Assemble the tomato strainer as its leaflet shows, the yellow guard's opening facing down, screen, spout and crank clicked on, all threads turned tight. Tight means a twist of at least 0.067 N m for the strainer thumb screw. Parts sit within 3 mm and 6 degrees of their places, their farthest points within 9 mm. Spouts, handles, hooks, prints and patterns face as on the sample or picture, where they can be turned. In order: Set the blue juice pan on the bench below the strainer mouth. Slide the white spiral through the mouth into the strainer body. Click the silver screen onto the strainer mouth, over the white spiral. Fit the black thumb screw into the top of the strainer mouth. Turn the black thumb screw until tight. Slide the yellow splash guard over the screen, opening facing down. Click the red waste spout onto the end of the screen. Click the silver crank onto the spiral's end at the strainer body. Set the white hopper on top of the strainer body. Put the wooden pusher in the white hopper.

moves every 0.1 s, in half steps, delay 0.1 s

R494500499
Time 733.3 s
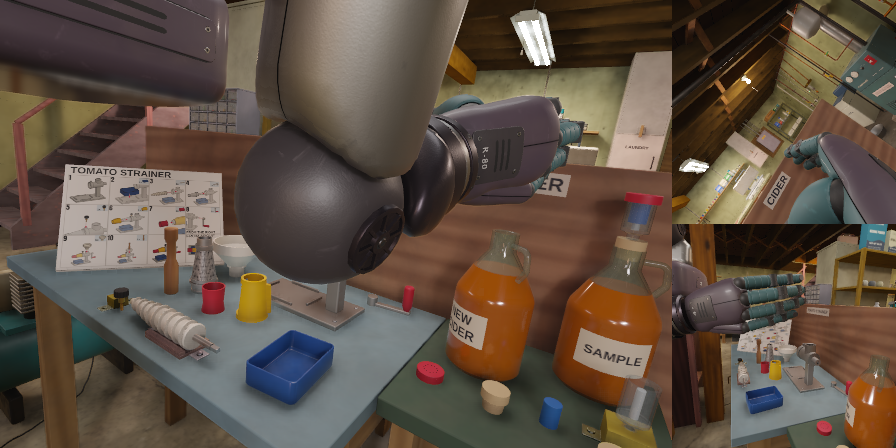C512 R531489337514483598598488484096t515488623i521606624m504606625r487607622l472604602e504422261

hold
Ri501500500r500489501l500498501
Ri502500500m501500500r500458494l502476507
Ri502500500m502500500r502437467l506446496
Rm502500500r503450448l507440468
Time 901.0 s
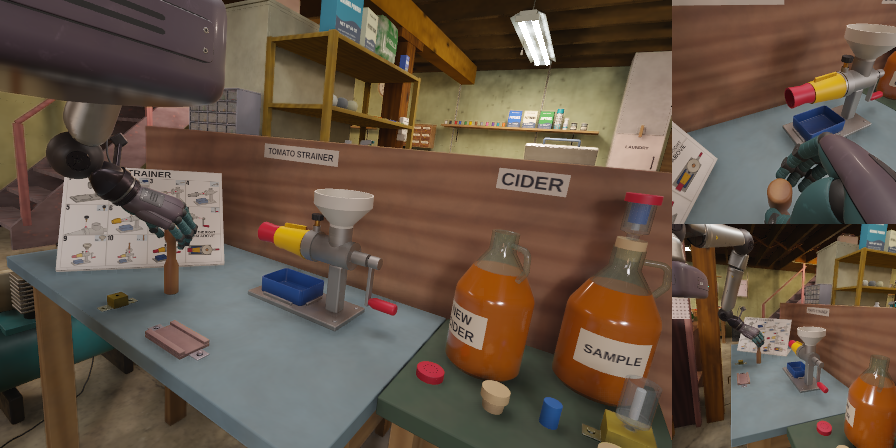C512 R415552438490581557598500518030t515526624i521570625m504570625r488571622l472573610e420429401

Rt500503500i500496500m500495500r500495500l500495500
Rt500504500i500495500m500495500r500495500l500495500
Rt499500500i500497500m500495500r500495500l500494500
Rt500504499i500499499m500499499r500495500l500495500
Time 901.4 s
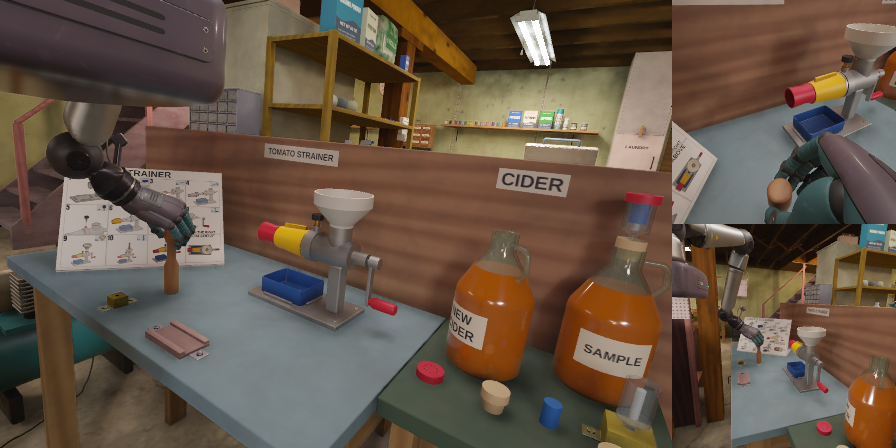C512 R415552438490581557598500518024t515527625i521565626m504565626r488565622l472567610e420429401

Rt501512497i500496499m500499499
Rt501518495i500493498m500498498
Rt501517495i500492498m500496498
Ri500490497m500493498r500499500l501498500
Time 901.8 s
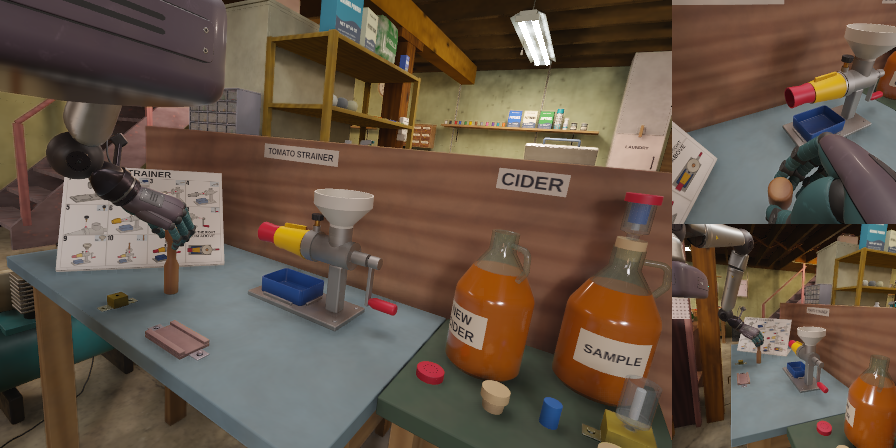C512 R415552438490581557598500518021t515530624i521566625m504566625r488561622l472563610e420429401

hold
hold
R507476496500502500500i499490497
R516450494
R536422493500506500500
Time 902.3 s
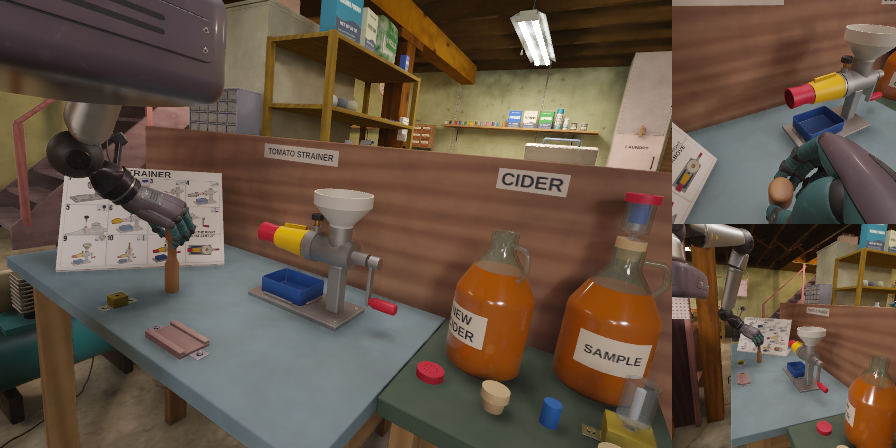C512 R416551438490581557598500518021t515530624i521565625m503565626r488560622l473561610e420429401

R557404491500508500500
R576394488500512500500
R587388486500516500500
R593388484499518498500
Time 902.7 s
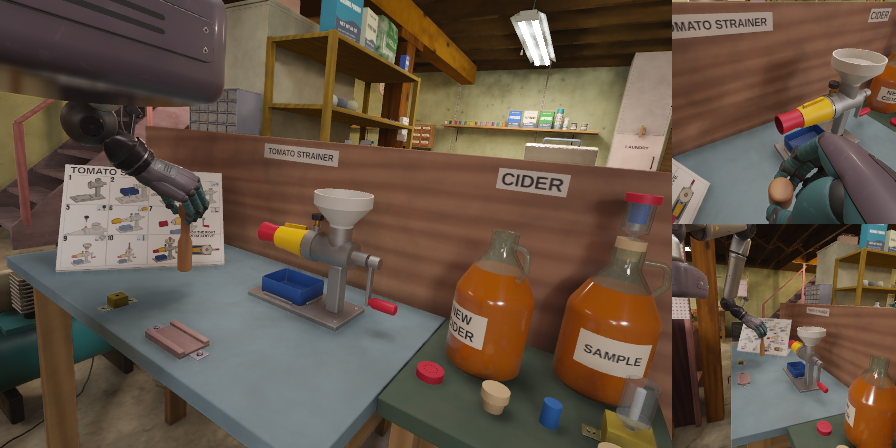C512 R424536437492582557599500514021t515529624i521565625m503565625r488560622l473561610e427415398

R597390484501520497500
R600394484501520497500
R604396484502522499500
R607400484500522500500
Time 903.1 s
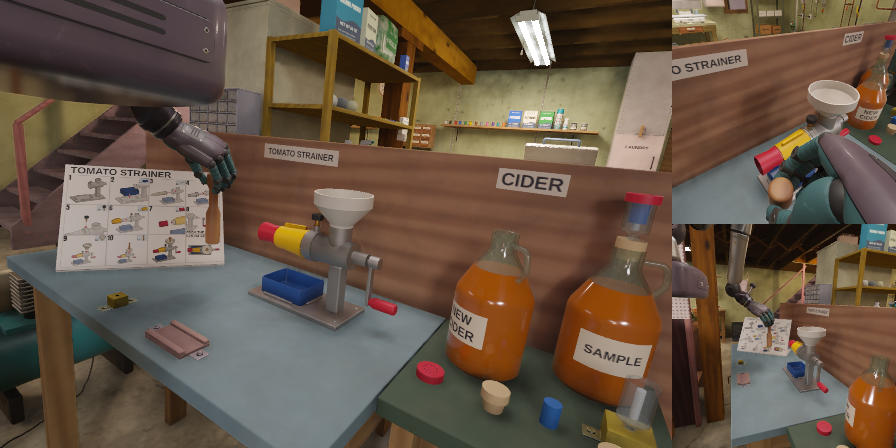C512 R440519436499582558600499504021t515529624i521565625m503565625r488560622l473561610e437398390

R609402483500524500500
R612406484499524498500
R613408482499524498500
R616410483499524498500
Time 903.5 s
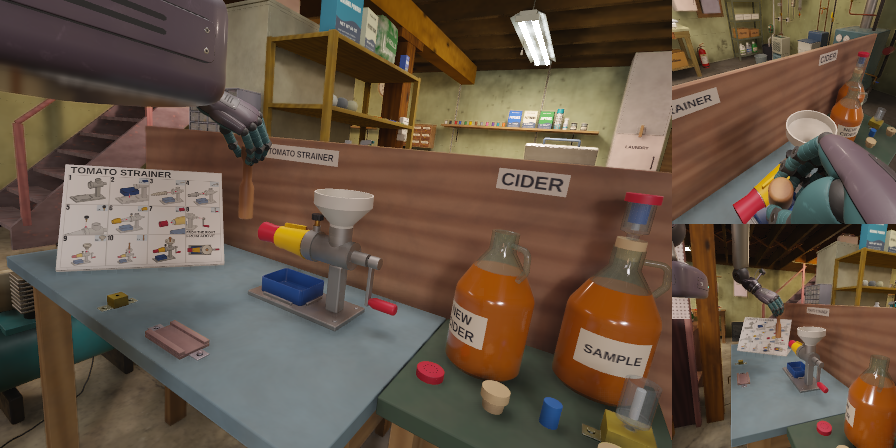C512 R457503434506582557600499491021t515529624i521565625m503565625r488560622l473561610e446383378

R618412482500522500500
R618412482500522500500
R618414482502520499500
R622418481501520497500
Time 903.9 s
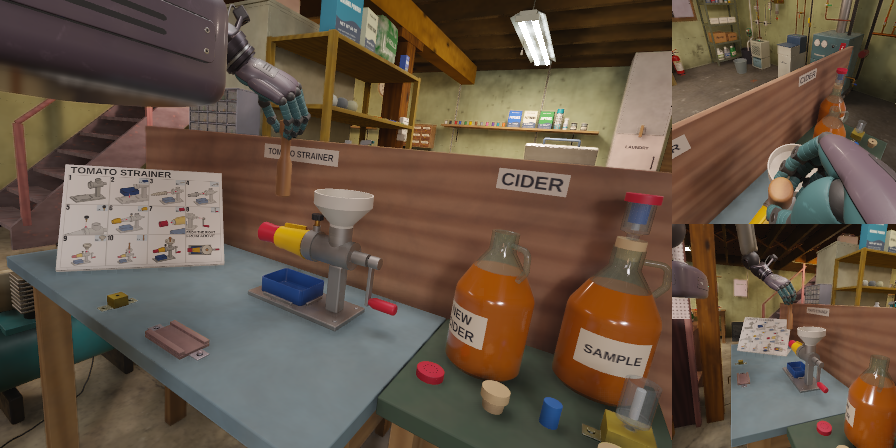C512 R476490432513582556598499479021t515529624i521565625m503565625r488560622l473561610e452373364

R625428482501518497500
R623460483499516498500
R618498482500514500500
R587536486500510500500
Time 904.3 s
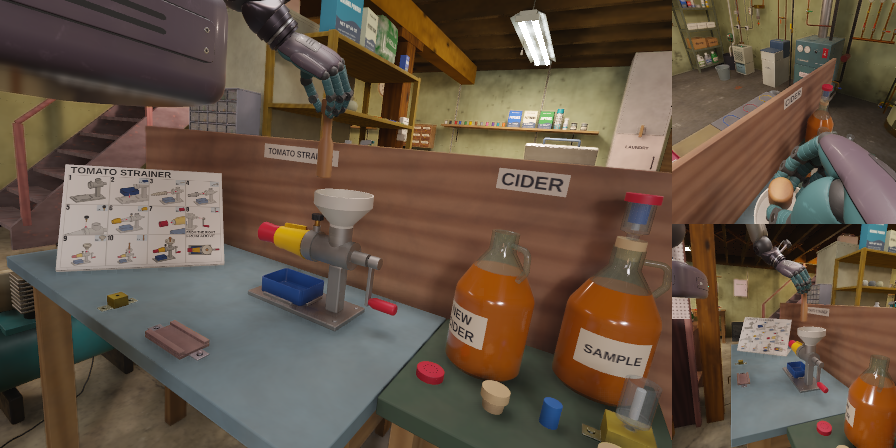C512 R495480430519582554595498470021t515529624i521565625m503565625r488560622l473561610e455367352

R553556489
R523548492
hold
R501514494
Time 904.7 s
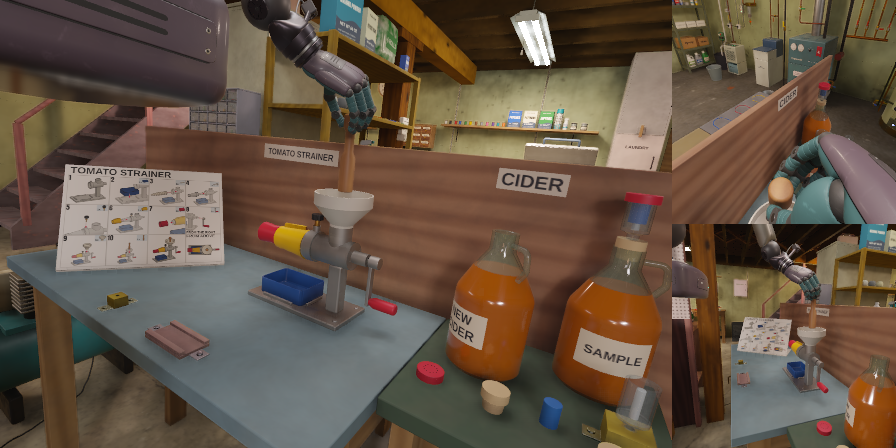C512 R504487429521582554594498467021t515529624i521565625m503565625r488560622l473561610e460370356

hold
hold
hold
R497520495502500503500
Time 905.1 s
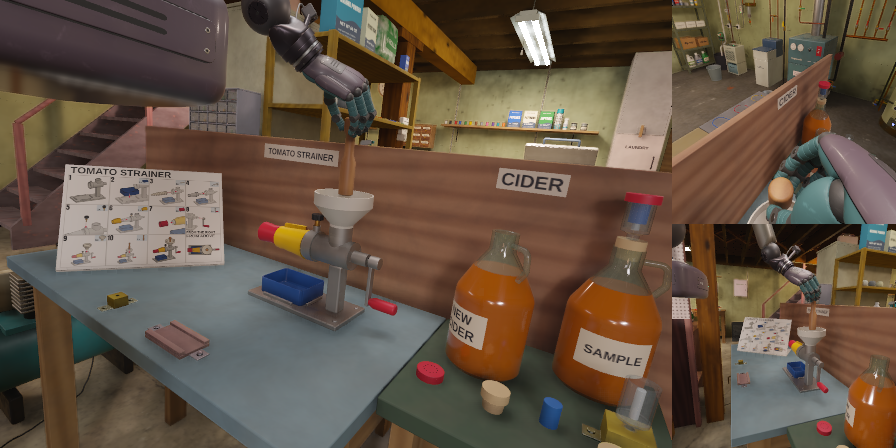C512 R505488428521582554594498467021t515529624i521565625m503565625r488560622l473561610e461371358

R496538491503500505500
R496550491
R497550492
R498546494
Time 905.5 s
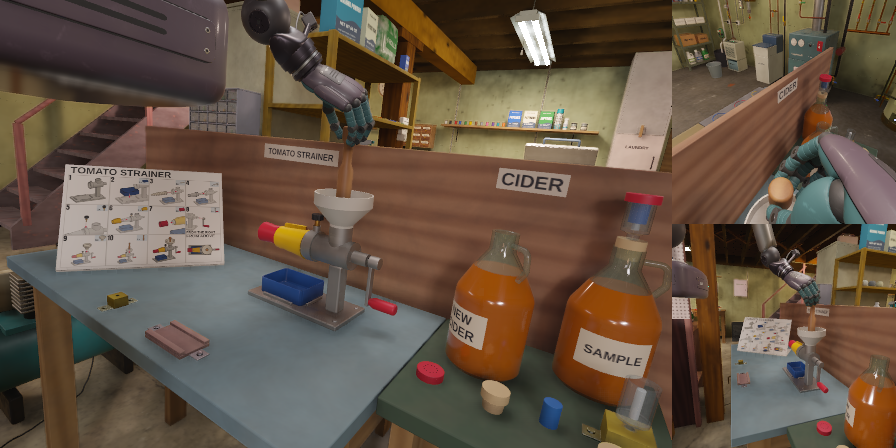C512 R504493428519582554594500467021t515529624i521565625m503565625r488560622l473561610e462373361

R498544494
R499544496
R499546496
R499550496
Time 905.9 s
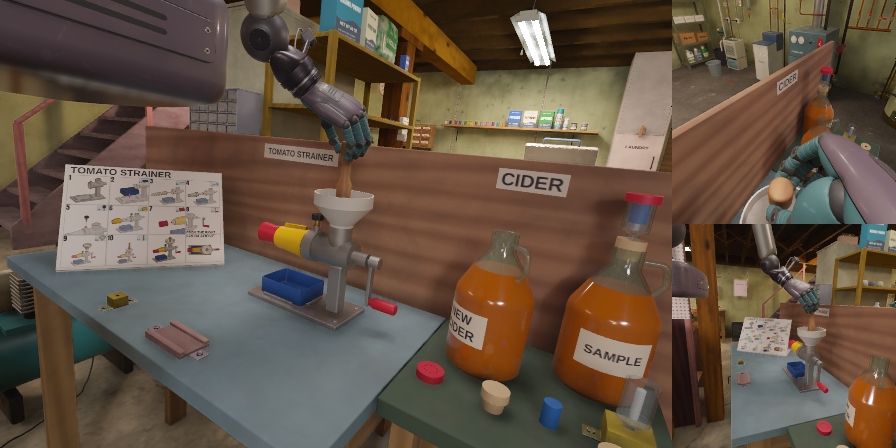C512 R504499428519581555594500467021t515529624i521565625m503565625r488560622l473561610e464377366

R499556496t502515496i499490497m501493497
R498560494
R497558495
R498544497
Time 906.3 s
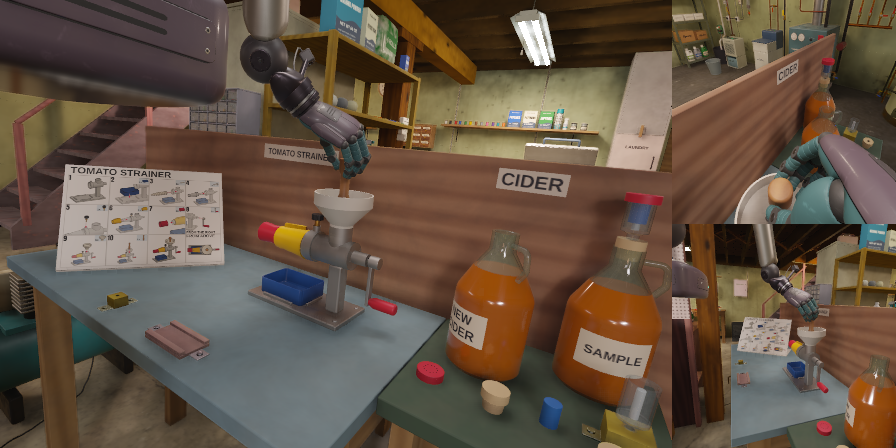C512 R504508428519582555594500467021t515529624i521565625m504565625r488560622l473561610e466383372

R499526496501500502500
hold
hold
hold
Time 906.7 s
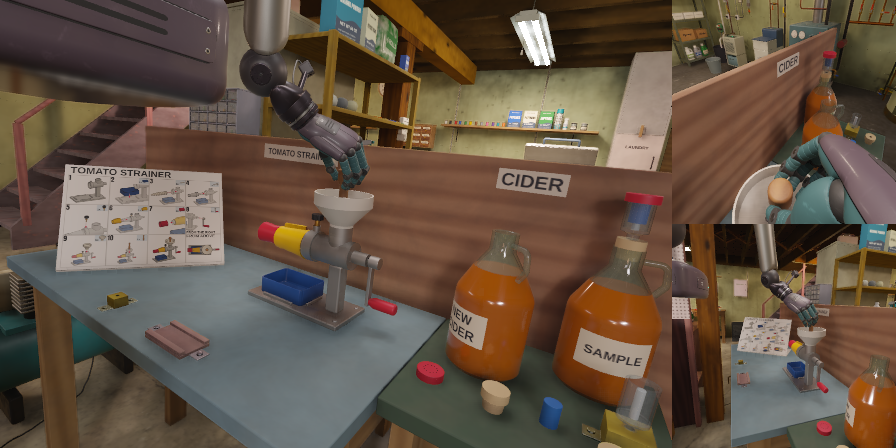C512 R504512428519581555594500467021t515529624i521565625m504565625r488560622l473561610e468387376

hold
Rt501512497i500493499m501495499
Rt500504499i500498499m500498499
Rt500499500i500501500m500501500r500501500l500501500
Rt500497500i500503500m500503500r500504500l500504500
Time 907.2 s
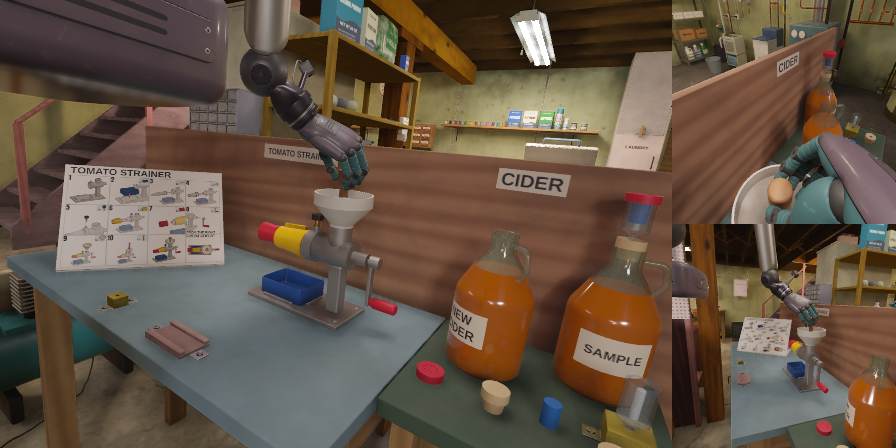C512 R504512428519581555594501467022t515528624i521565625m504565625r488560622l473561610e468387376

Rt500495500i500505500m500505500r500506500l500506500
Rt500493500i500507500m500507500r500510500l500512500
Rt500495500i500504500m500505500r500510500
Rm500502500l500507500
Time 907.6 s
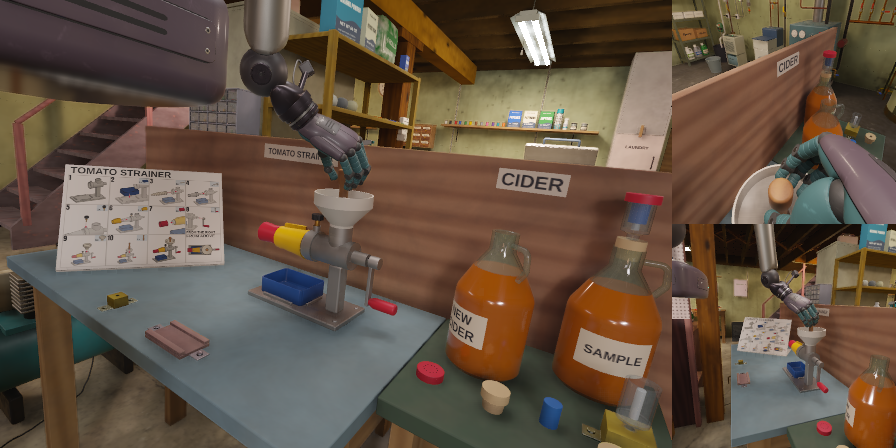C512 R504512428519581555594501467033t515523624i521571625m504571625r488566622l473568610e468387376

R497498492t500495500i500504500m500504500r500507500l500507500
R495482482t500495500i500506500m500505500r500507500l500507500
R490460466r500505500
R481436450t500492500i500508500m500508500r500508500l500506500
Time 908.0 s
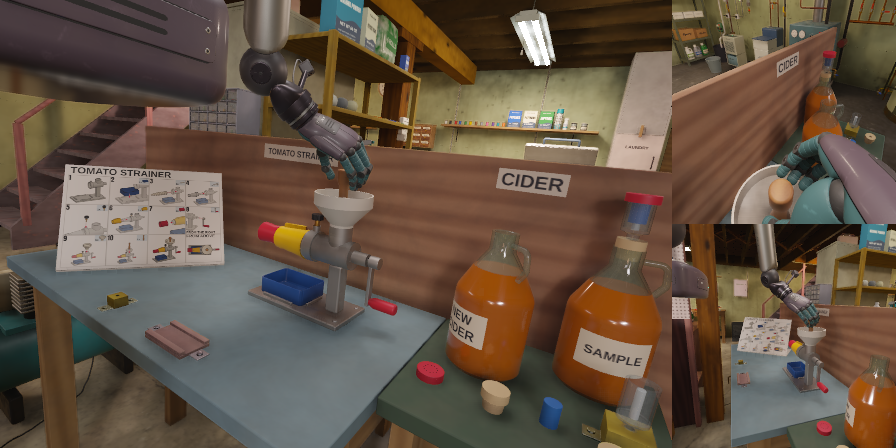C512 R504511428519581555594501467044t515517624i521576625m504576625r488577622l473579610e468386376

R475418437m500507500l500506500
R466406427r500505500
R460400421
R460406426
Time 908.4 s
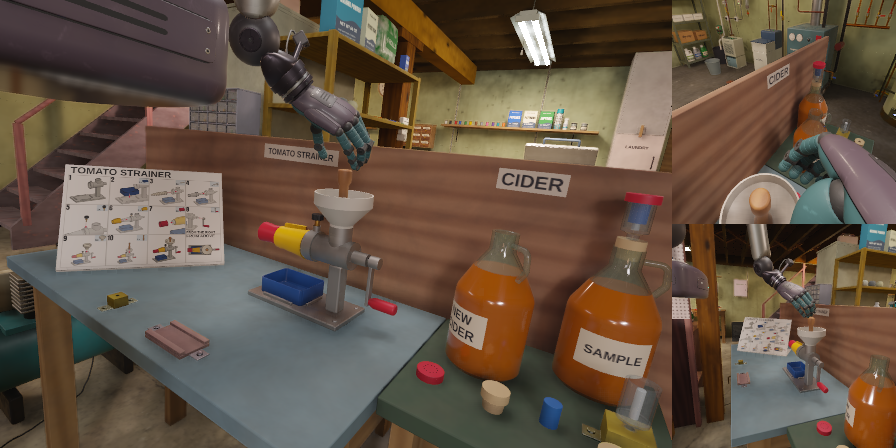C512 R501500420519581555594501467058t515510624i521583625m504584625r488584622l472586610e463376364

R465422437
R476450456
R486474476
hold
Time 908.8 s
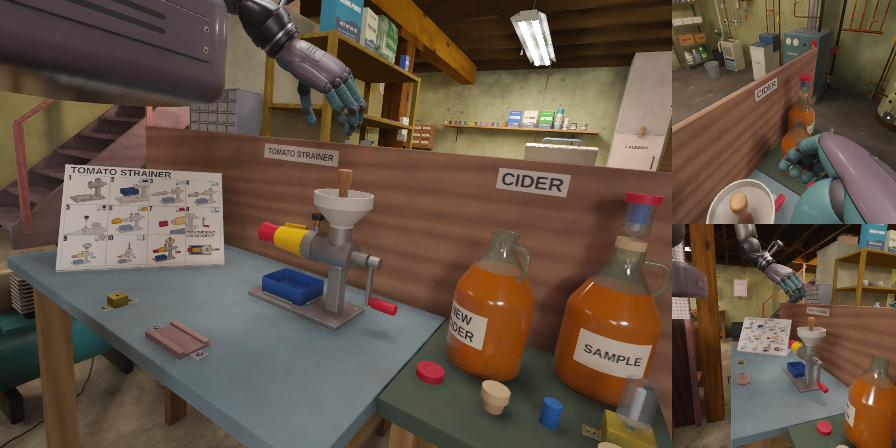C512 R495487410519581555594501467059t515510624i521584625m504584625r488585622l472587610e455366347

hold
hold
hold
hold
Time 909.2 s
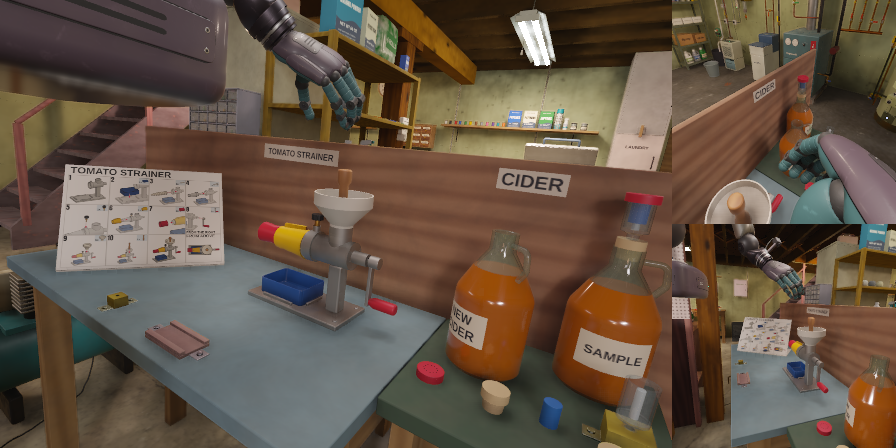C512 R495485409519581555594501467059t515510624i521584625m504584625r488585622l472587610e454365345

hold
hold
hold
hold
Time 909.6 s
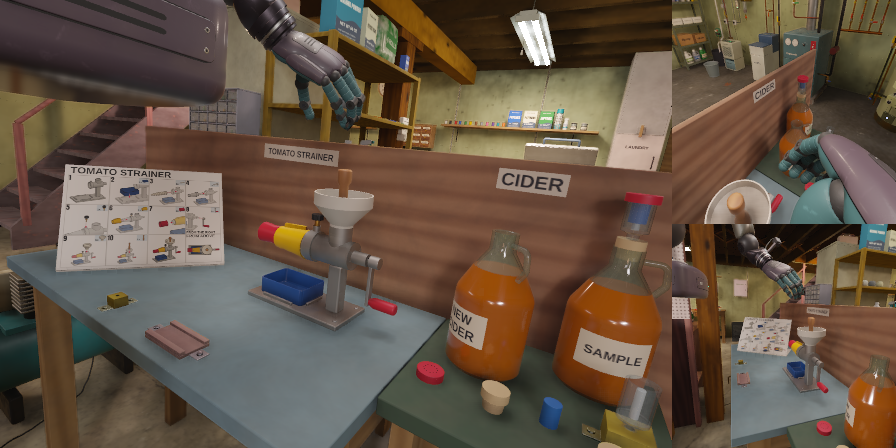C512 R495485409519581555594501467059t515510624i521584625m504584625r488585622l472587610e454365345

hold
hold
hold
hold
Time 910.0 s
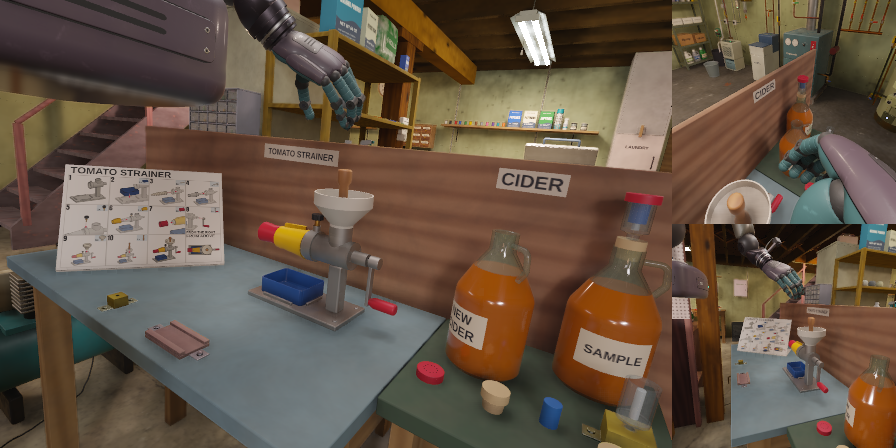C512 R495485409519581555594501467059t515510624i521584625m504584625r488585622l472587610e454365345

done
